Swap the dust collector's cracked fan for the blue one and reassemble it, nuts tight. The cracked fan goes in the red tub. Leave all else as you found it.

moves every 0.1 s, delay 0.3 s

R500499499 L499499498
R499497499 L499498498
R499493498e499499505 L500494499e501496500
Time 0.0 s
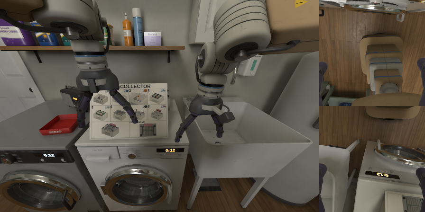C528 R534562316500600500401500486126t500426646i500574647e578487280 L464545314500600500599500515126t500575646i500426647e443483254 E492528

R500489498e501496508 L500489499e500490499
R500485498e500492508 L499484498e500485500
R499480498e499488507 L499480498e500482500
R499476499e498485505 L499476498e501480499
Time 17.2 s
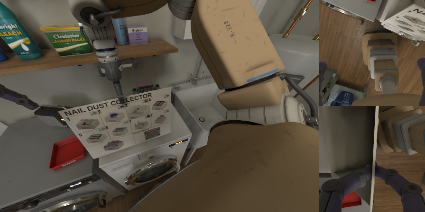C544 R464568330504599489536488408000t500496645i500509646e518491324 L416540280500600500571500571126t500575646i500426647e439477217 E455544

B523549500
B525553500
B527555500
B529559499
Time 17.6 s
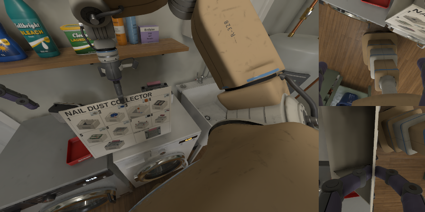C544 R464568330504599488536488408000t500496645i500509646e519491324 L416539280500600500571500571126t500575646i500426647e440477217 E455544

B529560499
Rt500522486i500463474 B530562500
B531565500
B531564499
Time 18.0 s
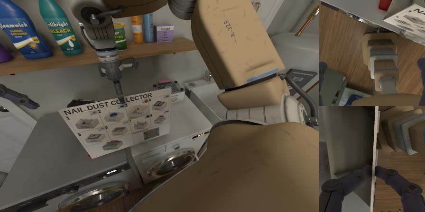C544 R464568330504599489536488408000t500496645i500509646e520491325 L416540280500600500571500571126t500575646i500426647e441477218 E455544

B533568499
B532567500
B532566500
B532566499
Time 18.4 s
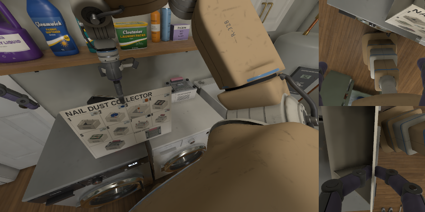C544 R464568330504599489536488408000t500496645i500508646e520491325 L416539280500600500571500571126t500575646i500426647e441477218 E455544

B532567499
B531566500
B531565500
B531563499
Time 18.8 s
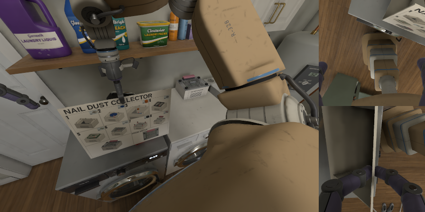C544 R465568330504599489536488408000t500496645i500508646e521491325 L416540280500600500571500571126t500575646i500426647e442477218 E455544

B530561499
B529560499
B527557500
B525553500
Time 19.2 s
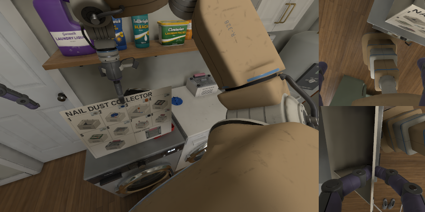C544 R465568330504599489536488408000t500496645i500508646e521491325 L416539280500600500571500571126t500575646i500426647e442477218 E455544

B524551500
B523546500
B521544499
B518539499
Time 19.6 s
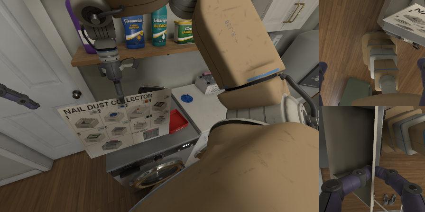C544 R465568330504599489536488408000t500496645i500508646e520491325 L417540280500600500571500571126t500575646i500426647e441476218 E455544

B517535500
B515530500
B512525500
B510521500
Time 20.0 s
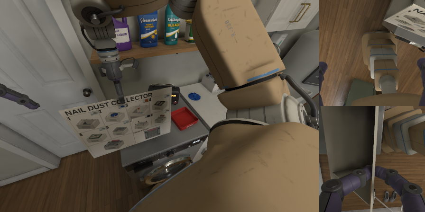C544 R465568330504599489536488408000t500496645i500508646e520491325 L416540280500600500571500571126t500575646i500426647e440476217 E455544

B508516500
B506512500
B503506500
hold
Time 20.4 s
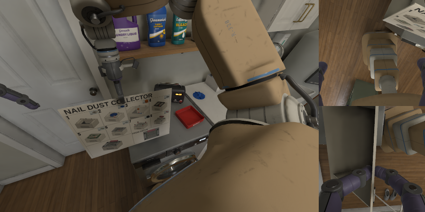C544 R465567330504599489536488408000t500496645i500508646e519491324 L417539280500600500571500571126t500575646i500426647e439476217 E455544

hold
hold
hold
hold
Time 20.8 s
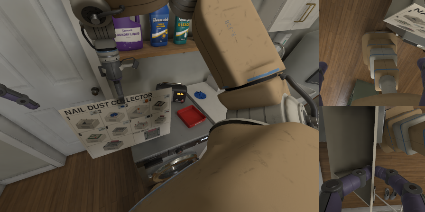C544 R465568330504599489536488408000t500496645i500508646e518490324 L417539280500600500571500571126t500575646i500426647e438476217 E455544

hold
Rt500522487i500463473
hold
hold
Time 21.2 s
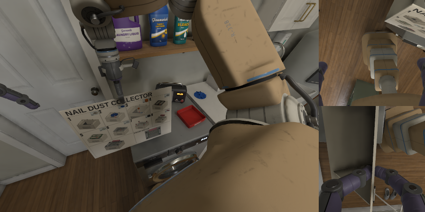C544 R465568330504599489536488408000t500496645i500508646e517491324 L416539280500600500571500571126t500575646i500426647e438477217 E455544

hold
R504500503501493500500
R507501509501486501500
R509502512501482501500
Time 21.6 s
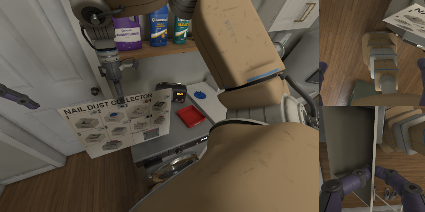C544 R465568330504599489536488408000t500495645i500508646e517491324 L416539280500600500571500571126t500575646i500426647e438477217 E455544

R510502514501480501500
R510502514501479501500
R510502514502479501500e502503504
R510503514502479501500
